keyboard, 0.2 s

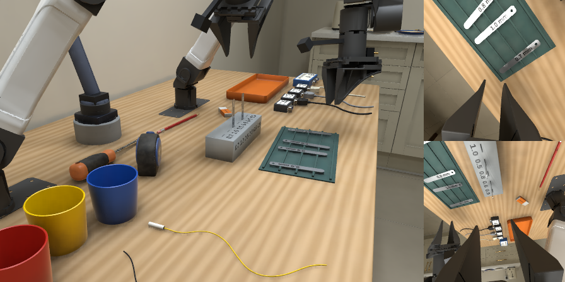R 55 92 696, 22 88 43, -90 1 43, 50. L 273 200 735, 3 97 -23, -28 23 93, 28. Camera 292, 0 38 92, 100 -1 0

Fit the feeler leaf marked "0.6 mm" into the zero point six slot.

esc
